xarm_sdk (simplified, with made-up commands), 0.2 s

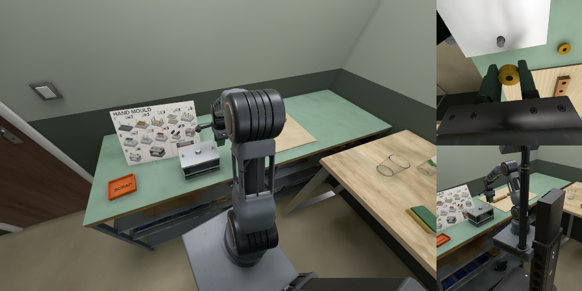R 463 -120 156, -1 1 -100, 99 -15 -1, 29. Base. Head -28 48. Camera 10 129 696, 59 -31 -74, -47 -88 0
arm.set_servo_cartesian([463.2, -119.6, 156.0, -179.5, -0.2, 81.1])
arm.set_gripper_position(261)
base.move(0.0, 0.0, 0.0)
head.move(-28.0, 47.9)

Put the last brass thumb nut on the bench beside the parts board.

arm.set_servo_cartesian([462.3, -139.9, 144.8, -179.5, -0.2, 55.2])
arm.set_gripper_position(179)
